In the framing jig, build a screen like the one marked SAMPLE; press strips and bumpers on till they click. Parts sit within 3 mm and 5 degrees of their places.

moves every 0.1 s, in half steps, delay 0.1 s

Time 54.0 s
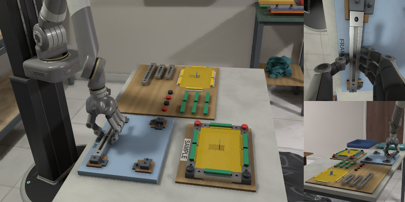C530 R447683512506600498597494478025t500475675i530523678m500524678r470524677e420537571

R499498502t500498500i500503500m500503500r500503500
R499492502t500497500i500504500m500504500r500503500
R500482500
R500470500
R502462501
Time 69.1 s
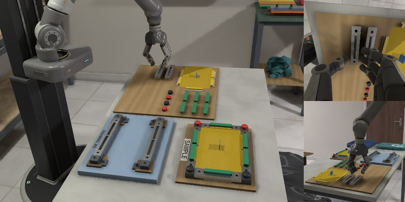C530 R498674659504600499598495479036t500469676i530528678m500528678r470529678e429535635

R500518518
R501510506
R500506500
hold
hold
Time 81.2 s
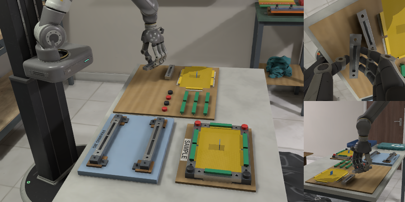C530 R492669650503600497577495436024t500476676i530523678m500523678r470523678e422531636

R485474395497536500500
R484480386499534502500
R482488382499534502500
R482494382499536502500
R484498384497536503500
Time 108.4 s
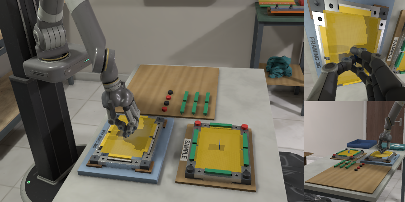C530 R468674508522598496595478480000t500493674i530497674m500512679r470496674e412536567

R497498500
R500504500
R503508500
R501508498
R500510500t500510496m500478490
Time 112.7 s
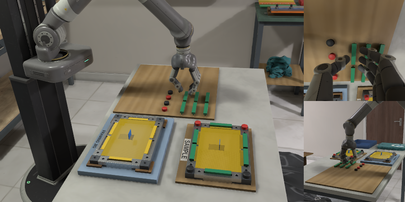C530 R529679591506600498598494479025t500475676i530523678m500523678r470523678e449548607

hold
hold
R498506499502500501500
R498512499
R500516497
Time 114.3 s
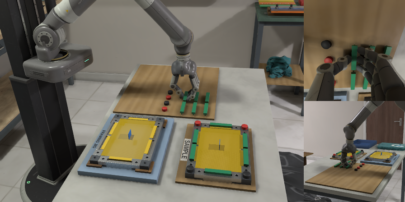C530 R529686590506600499598494479013t500480676i530516679m500516678r470517678e452552606

R500500500t500512496i500493498m500494498r500496498
R500492500t500511496m500494498
R500484500m500494498r500495498
R500474500m500493498
R498466499
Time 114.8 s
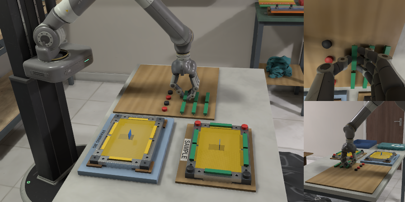C530 R529684590506600499598494479011t500481675i530516678m500516678r470517678e451551606

R490458490
R479452478
R467450465
R457454455
R446460443
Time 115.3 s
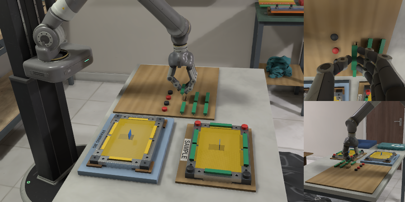C530 R524673586506600499598494479011t500481675i530516678m500516678r470516678e444543604

R438464431
R428472421500500500500
R422480415
R419488413
R420494414
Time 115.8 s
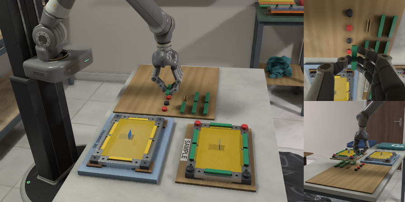C530 R506664566507600499598493479011t500481675i530516678m500516678r470516678e430534597

R419498416
R417500414
R419500413
R420500414
R420500414e476496475
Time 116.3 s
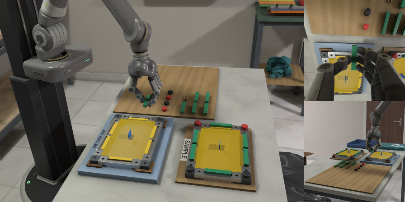C530 R484663542507600499598493479011t500481675i530516678m500516678r470516678e419530588

R419502413
R419506413
R420510414
R425516421
R432524429498500499500
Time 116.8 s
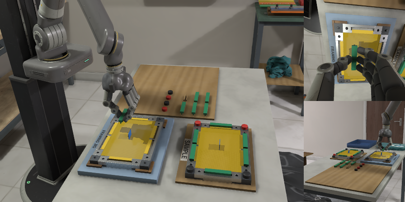C530 R461665518507600499598493479011t500481675i530516678m500516678r470516678e413530579

R443532440
R454532449
R466528462
R476522475
R487516487
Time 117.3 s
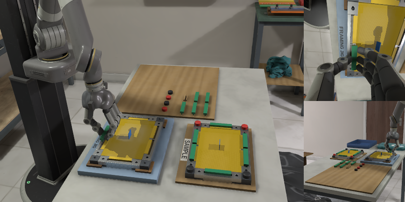C530 R446672502507600499598493479011t500481675i530516678m500516678r470516678e411535567

R495512496
R502508501
R502504501
hold
R500500500
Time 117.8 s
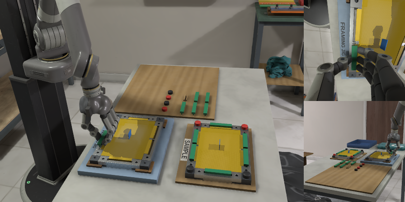C530 R445676501507600499598493479011t500481675i530516678m500516678r470516678e411536565

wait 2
R500502500
R498504499500502500500
R498504499501504498500
R500506500
R500508500
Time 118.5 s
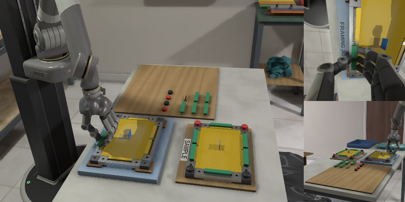C530 R445676500508600499597492477011t500481675i530516678m500516678r470516678e411537564

R500510500
R500508500
R500504500
R500502500
hold
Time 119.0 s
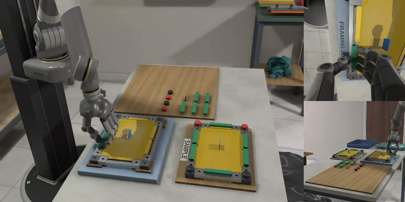C530 R445678500508600499597492478011t500481675i530515678m500516678r470516678e412538563

hold
R500502500t500505498i500497499m500497499r500497499
Rt500501500i500499500m500499500r500499500
Rt500499500i500502500m500502500r500502500
R500500500t500498500i500503500m500503500r500503500
R500494500500500503500t500497500i500505500m500505500r500505500
R500488500
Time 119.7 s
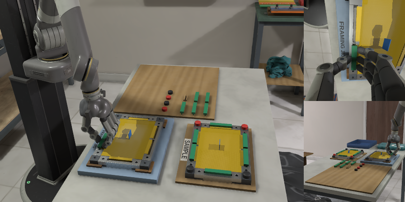C530 R445678500508600499597492478015t500479676i530517678m500517678r470518678e412538563

R499484502501500506500i500504500m500503500
R493484502501500506500m500502500
R489488504501500506500t500499500
R483494505501500506500
R483500505t500499500
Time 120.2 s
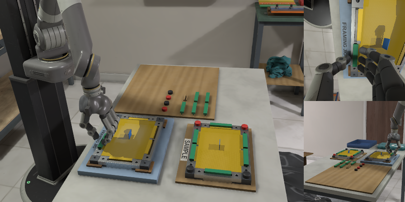C530 R443675501504600499597496478021t500477676i530522678m500522678r470522678e412536566

R486504504
R490506502
R496510502
R499514502
R499518502
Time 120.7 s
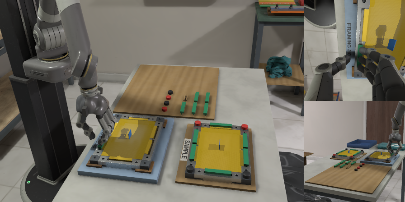C530 R440676502502600499597498478022t500476676i530522678m500521678r470521678e412536566

R497522500r500501501
R497526500m500502501r500502501
R496530502502500504500r500503502
Ri500503502m500503502
R496528502m500504503r500504503
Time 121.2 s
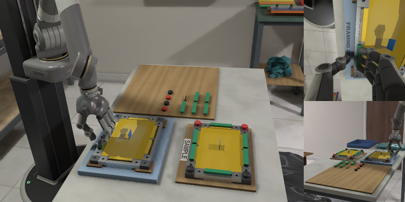C530 R441676502504600499597496478020t500476676i530520676m500520676r470519677e412536565

Ri500504503m500505503r500505503
Rr500506503
Ri500505503m500506503
Rr500507503
R496522502i500506504m500507504
R496514502r500508504
R497502503i500506503m500507503
R503488503t500499500i500506502m500507502r500508502
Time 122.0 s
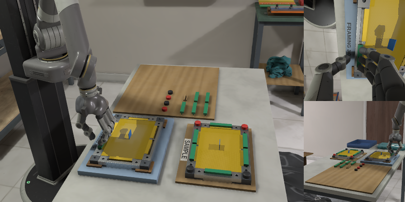C530 R440676502503600499597497478023t500476676i530523679m500522679r470522679e411536565

R515470510
R525458520i500499499m500499499r500499499
R537458533i500497498m500496498r500496498
R550466543500500500500i500496498r500495498
R565474556
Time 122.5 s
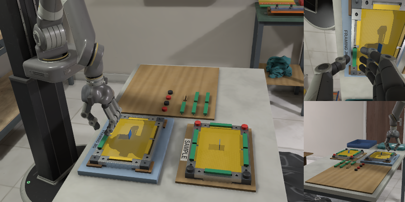C530 R447667507502600499597498478026t500475676i530525679m500525679r470525679e411533572

R578482566
R589488575500498500500
R595494580m500499500
R598498583500500497500
R598500583
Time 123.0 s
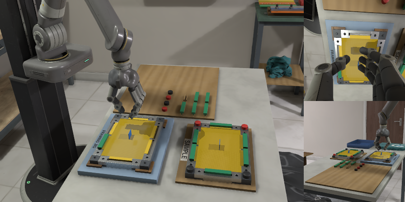C530 R470663527502600499598498478025t500475676i530523678m500523678r470524678e416530582

R595502583
R597502584501498498500e543512533
R598500583
R598502583500500497500
R596506581
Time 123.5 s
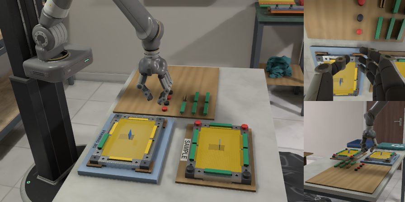C530 R497663550503600499598497479024t500475676i530523678m500523678r470524678e427533591

R598512583
R598518583500498497500
R595526583
R589530575
R581534569500500497500
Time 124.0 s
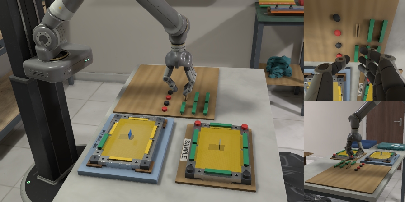C530 R524668574504600499598496479024t500475676i530523678m500523678r470524678e442542599

R568534559
R556532548
R542530534
R528526523
R514518511
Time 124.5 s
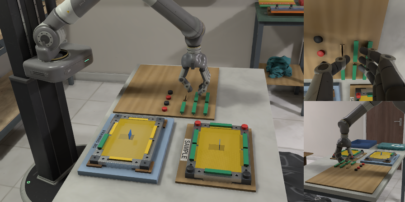C530 R540677587505600499598495479024t500475676i530523678m500523678r470524678e454554605

R505510504
hold
R498504499
hold
hold
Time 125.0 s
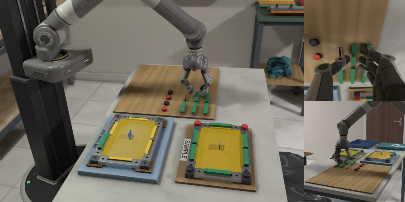C530 R541679588505600499598495479024t500475676i530523678m500523678r470524678e456557605

hold
R498504499
R498510499
R498514499
R500516500
R500516500
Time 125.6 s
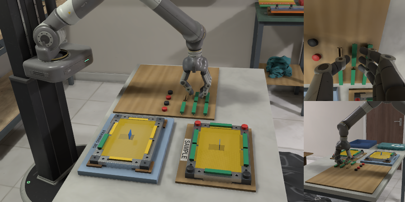C530 R541681588505600499598495479024t500475676i530523678m500523678r470524678e457558605

R501514498t500505500i500496500m500495500r500496500
R500512497i500495500r500495500
R498510499t500505500i500495500m500494500r500495500
R499508502t500505500i500495500m500494500r500495500
Rt500505500i500495500m500494500r500495500
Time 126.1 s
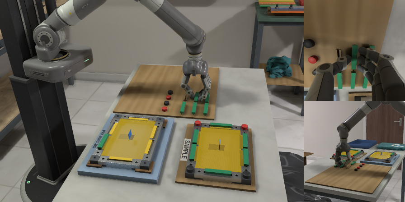C530 R541685588505600499598494479016t500479676i530519678m500518678r470519678e458559605

R500502500t500501500i500495500m500499500r500495500
Rt500504498i500499499m500498498r500499499
Rt500508496i500497498m500496497r500497498
Rt500513495i500495498m500493498r500496498
Ri500494498m500493498r500495498
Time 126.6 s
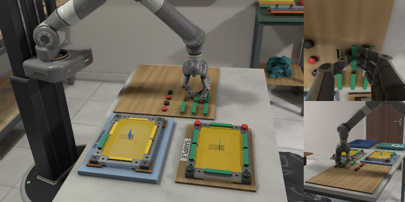C530 R541686588505600499598494479012t500481676i530516678m500516678r470517678e458560605

R500494500
R500486500t500511496
R498476499
R497468497500502500500
R489460491501510498500
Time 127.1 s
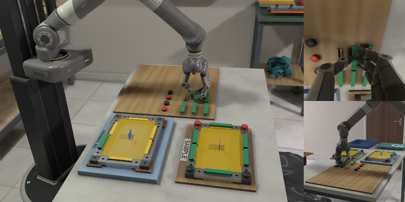C530 R541682588505600499598494479011t500482676i530516678m500516678r470517678e457558605

R479454485500520500500
R465454474500532500500
R451458465500544500500
R437462454500556500500
R427466448500562500500
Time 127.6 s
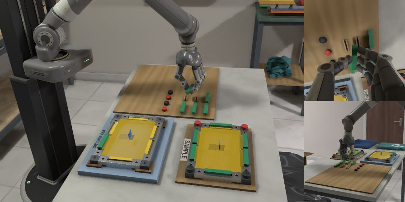C530 R531670581506600497587493451011t500482676i530516678m500516678r470517678e449548606

R419476441500564500500
R411482435499566502500
R408488433499566502500
R408494433499566502500e471478504
R409502434499566502500e477484502
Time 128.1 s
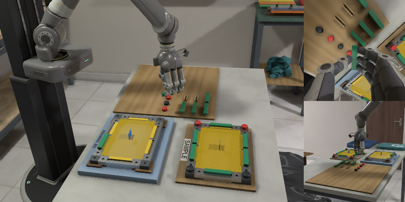C530 R507665563504600494541493409011t500482676i530516678m500516678r470517678e437537607

R411508435499564502500e483488496
R414512438499558502500e489492491
R423520442499548502500e496498489
R436526452500536500500e504504485
R446530461500524500500e507506485
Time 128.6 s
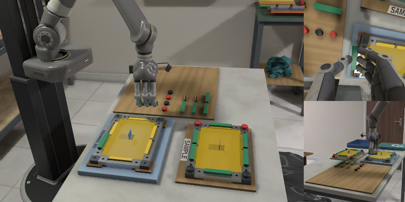C530 R484669546500600493488493401011t500482676i530516678m500516678r470517678e433534605

R460528470499514502500e507508482
R472524480e505506484
R485516490e505504491
R497510497e505504497
R500508500e506504499
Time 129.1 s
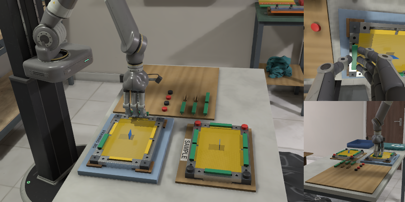C530 R476675540499600493479493403011t500482676i530516678m500516678r470517678e434536601

hold
R500502500
hold
hold
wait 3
R500504500502500501500
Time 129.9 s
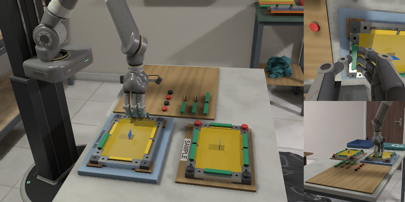C530 R476676541499600493479492402011t500482676i530516678m500516678r470517678e435536601

R500508500
R500508500
R500508500
R500506500
R500504500
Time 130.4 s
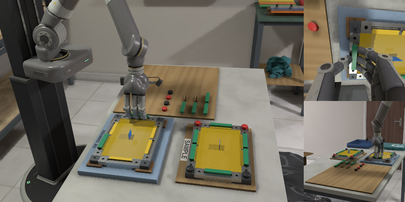C530 R476678541498600493479493402011t500482676i530516678m500516678r470517678e436537600

R500502500
hold
hold
R500502500t500508497i500495498m500495498
Rt500503499i500498499m500498499r500499499
Rt500499500i500501500m500501500r500501500
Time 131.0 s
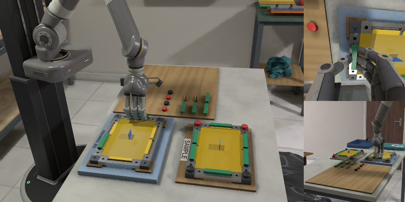C530 R476678540498600493479493402011t500482676i530516678m500516678r470517678e437538599

R500498500t500498500i500502500m500502500r500502500
R500494500t500497500i500504500m500504500r500503500
R500488500503500500500t500496500i500504500m500504500r500504500
R500484503504500498500i500504500m500504500
R502484504504500498500
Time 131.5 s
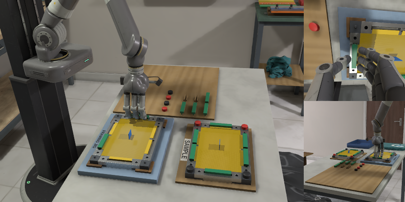C530 R476677541498600494479494402019t500478676i530520678m500520678r470521678e436537599

R503490513506500499500
R505494517506500499500
R505498517
R501502514
R501508508
